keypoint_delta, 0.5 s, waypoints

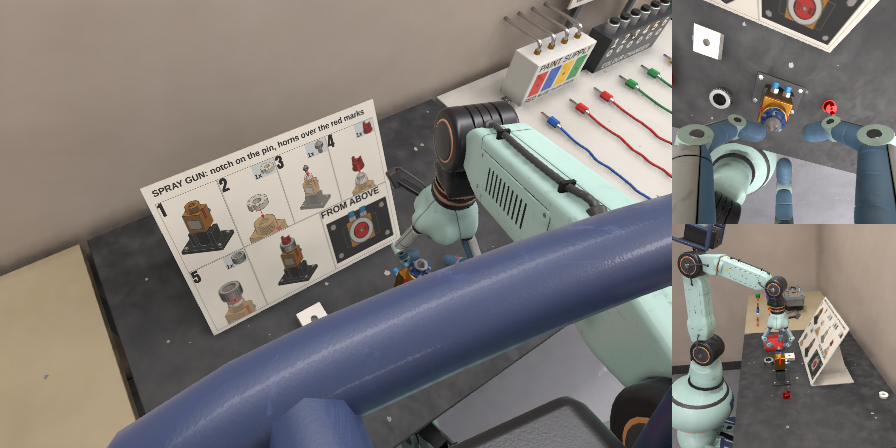R 166 590 361, 1 100 1, 94 -1 35, 44, tips 0 -30 132, 26 15 132, -26 15 133. Camera 772, 2 82 57, 100 -2 0

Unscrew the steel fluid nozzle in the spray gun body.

R489533492497500502499501496i500500500m499501500
